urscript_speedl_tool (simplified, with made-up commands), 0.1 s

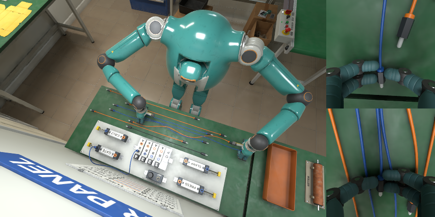R -177 954 348, -7 100 2, -35 -1 -94, 6, tips 0 -12 128, 12 11 128, -12 12 130. L 418 954 123, 6 100 -3, 34 1 94, 8, tips 0 14 129, 12 -10 130, -12 -12 131. Base. Camera 955, -5 92 39, 100 5 0

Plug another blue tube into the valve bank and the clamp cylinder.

right: speedl(in_tool([-0.002, 0.002, -0.043, 0.00, 0.00, 0.00]), a=5)
right: rq_move(255)
right: set_thumb([0.000, -0.013, 0.021])
right: set_index([0.000, 0.000, 0.000])
right: set_middle([0.000, 0.011, 0.016])
left: speedl(in_tool([-0.003, 0.000, -0.041, 0.00, 0.00, 0.00]), a=5)
left: rq_move(255)
left: set_thumb([0.000, 0.000, 0.000])
left: set_index([0.000, 0.000, 0.000])
left: set_middle([0.000, 0.000, 0.000])
set_base([0.000, 0.000, 0.00])
